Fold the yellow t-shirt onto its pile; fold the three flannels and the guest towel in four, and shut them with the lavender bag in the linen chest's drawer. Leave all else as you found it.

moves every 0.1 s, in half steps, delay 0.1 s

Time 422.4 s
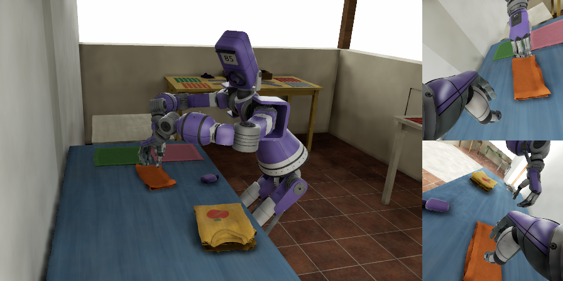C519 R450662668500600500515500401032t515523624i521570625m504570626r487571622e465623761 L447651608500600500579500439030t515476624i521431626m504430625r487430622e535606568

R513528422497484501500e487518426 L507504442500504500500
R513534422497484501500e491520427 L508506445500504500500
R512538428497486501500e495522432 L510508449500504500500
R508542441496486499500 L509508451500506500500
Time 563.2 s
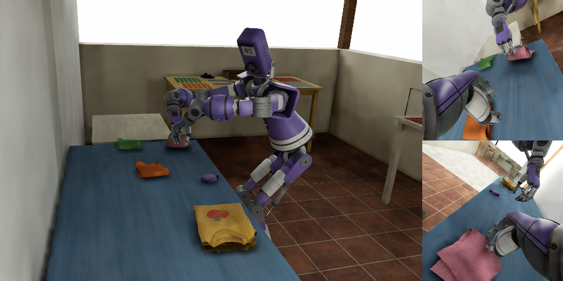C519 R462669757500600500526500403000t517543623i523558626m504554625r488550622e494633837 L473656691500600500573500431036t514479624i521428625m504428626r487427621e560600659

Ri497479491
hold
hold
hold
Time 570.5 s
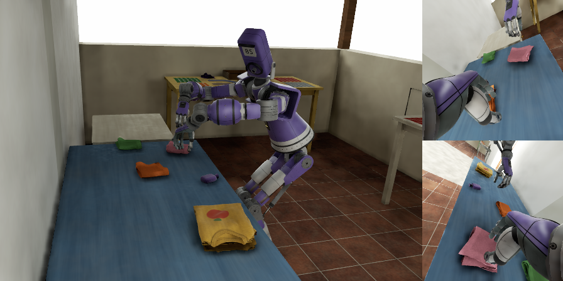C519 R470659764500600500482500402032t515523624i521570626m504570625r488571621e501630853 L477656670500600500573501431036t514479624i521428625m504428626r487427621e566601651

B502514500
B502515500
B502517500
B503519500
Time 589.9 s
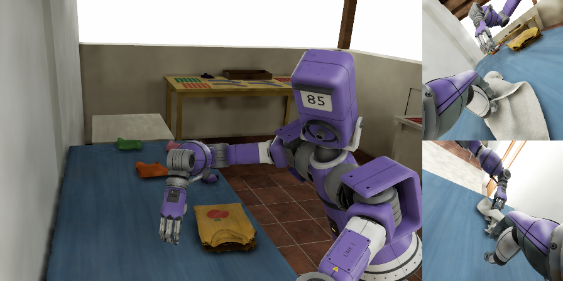C519 R479659492500600500482500402032t515523624i521570626m504570625r488571621e510630581 L474683424491595530528531409000t517457622i520440625m504442623r487443621e552632396

L501502496t502481491i499517494r500502500
Lr500502500
L501502498m500504499
hold
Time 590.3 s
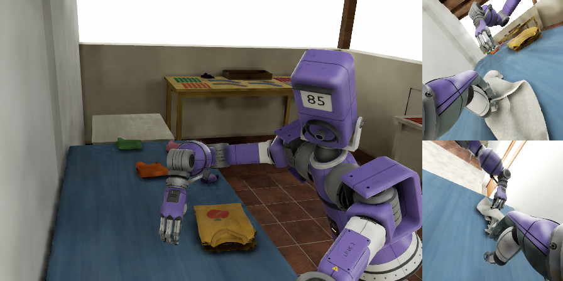C519 R479659492500600500482500402032t515523624i521570626m504570625r488571621e510630581 L474683424491595530528531409000t516457622i520441625m504444623r487446621e552632396

Li499517494m500505499r500501500
L500500500t502480491i500518493
Li500518493r500501500
Lm500505498r500502500
Lt502479490i498518493
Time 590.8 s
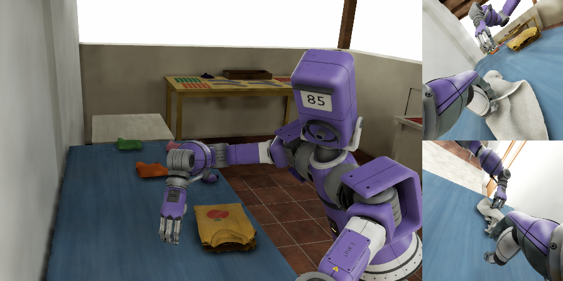C519 R479659492500600500482500402032t515523624i521570626m504570625r488571621e510630581 L474683424491595530528531409000t517456622i522441626m504446624r487448622e552632396

L500500500
L500492500
L501480503i497519493m501505498
L501468506498500499500e506478487
L501458506498498499500t502479490r500501500
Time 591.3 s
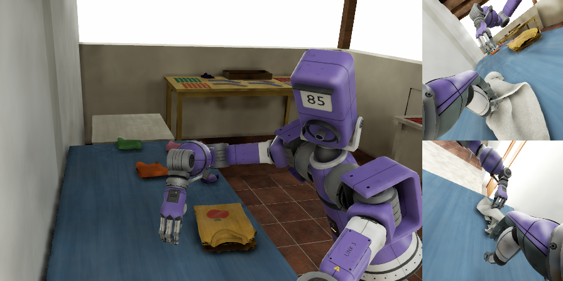C519 R479659492500600500482500402032t515523624i521570626m504570625r488571621e510630581 L474680424491595529528531409000t516456622i522442626m504446624r487448622e553631395

L501448506497496501500t502478490
L502444508497496501500i499519492
L501442510498496499500m500505498r500501500
L501444510498494499500t502477489i498520492
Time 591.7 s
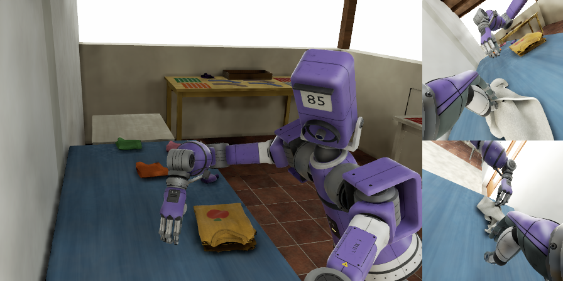C519 R479659492500600500482500402032t515523624i521570626m504570625r488571621e510630581 L475670425491596527530529409000t517456623i522442626m504446624r487449622e555626392

L501442510498492499500
L502444508498492499500r500501500
L501442510497492498500e508464488
L501444513497490498500
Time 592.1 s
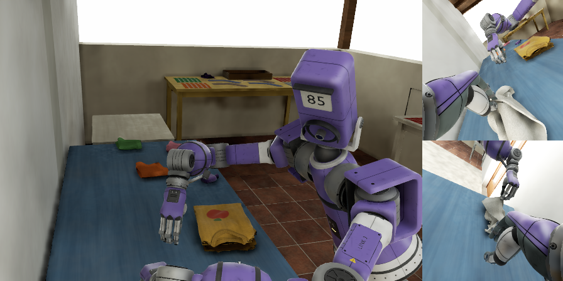C519 R479659492500600500482500402032t515523624i521570626m504570625r488571621e510630581 L475658427490596525535527410000t515456623i520442626m504447624r487450622e557621389

L502444516498488499500
L501444513498486499500
L501444513498486499500
L500444514498484499500
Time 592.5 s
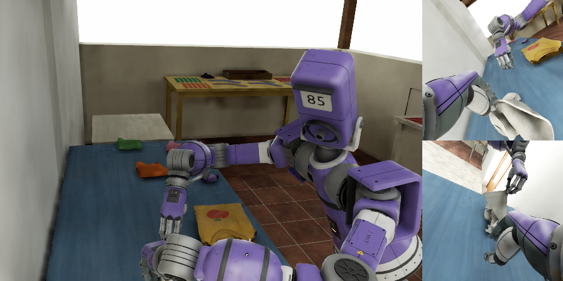C519 R479659492500600500482500402032t515523624i521570626m504570625r488571621e510630581 L475644430489597522545524414000t515456623i520442626m504447624r487451622e560613386

L501444517498482499500
L501444517498482499500
L499444519498480499500e508464496
L499446519498478499500e511462495
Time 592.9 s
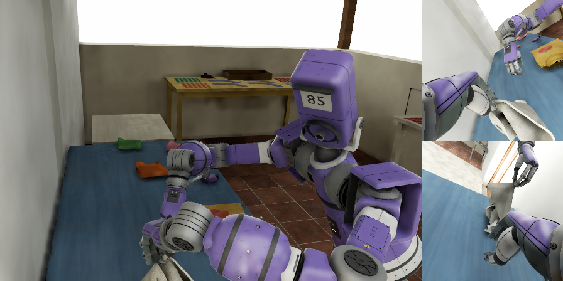C519 R479659492500600500482500402032t515523624i521570626m504570625r488571621e510630581 L475632434487597519556523421000t515456623i520442626m504447624r487451622e561607385

L501450517498480499500
L502456516498482499500
L500462514498486499500m501506497
L501474510498488499500
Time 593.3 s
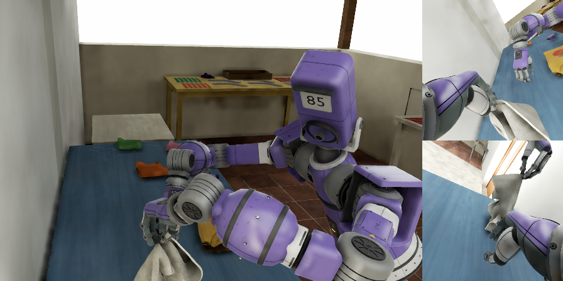C519 R479659492500600500482500402032t515523624i521570626m504570625r488571621e510630581 L475623437486598516567521429000t515456623i520443626m504447624r487451622e562601385

L499488504
hold
hold
hold
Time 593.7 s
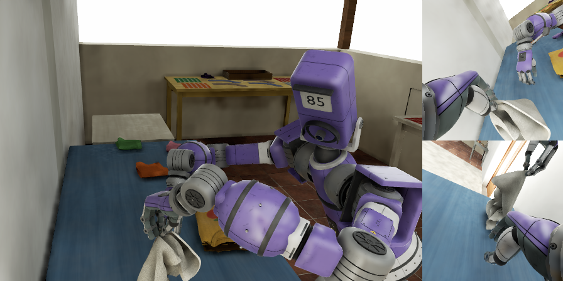C519 R479659492500600500482500402032t515523624i521570626m504570625r488571621e510630581 L475621438485598515569521430000t515456623i520443626m504447624r487451622e562600385

hold
hold
hold
hold
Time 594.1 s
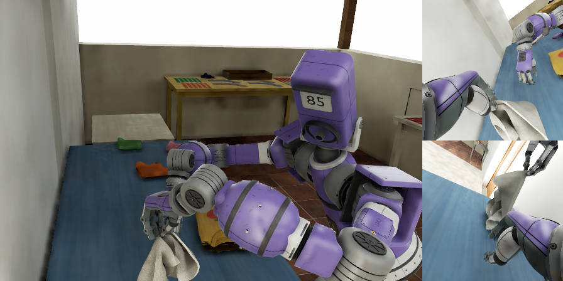C519 R479659492500600500482500402032t515523624i521570626m504570625r488571621e510630581 L475621438485598515569521430000t515456623i520443626m504447624r487451622e562600385

hold
hold
hold
hold
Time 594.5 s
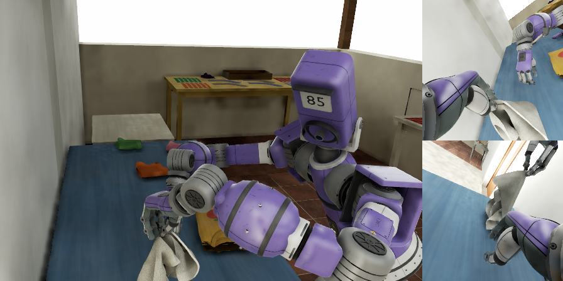C519 R479659492500600500482500402032t515523624i521570626m504570625r488571621e510630581 L475621438485598515569521430000t515456623i520443626m504447624r487451622e562600385

hold
hold
hold
hold
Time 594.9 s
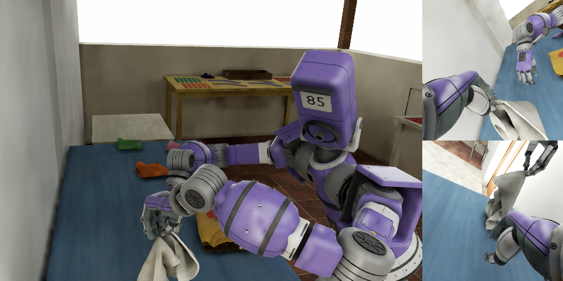C519 R479659492500600500482500402032t515523624i521570626m504570625r488571621e510630581 L475621438485598515569521430000t515456623i520443626m504447624r487451622e562600385

hold
hold
R501494503498504496500 L502490501502496501500
R500488507494506494500 L503480502503492502500
R499480512493510493500 L504466505502486504500
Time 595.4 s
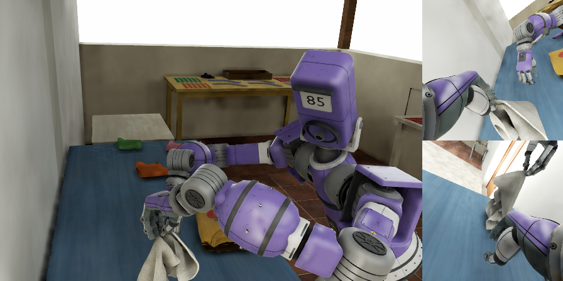C519 R479658492502600499481500402032t515523624i521570626m504570625r488571621e511630582 L475620438485598515570522432000t515456623i520443626m504447624r487451622e563599385

R499474512491514489500 L506456506504482505500
R500470514488516485500 L507448507504480505500
R501468517487518484500 L507446507506476506500e519466496
R501466517486518486500 L507444507504476508500e518464498
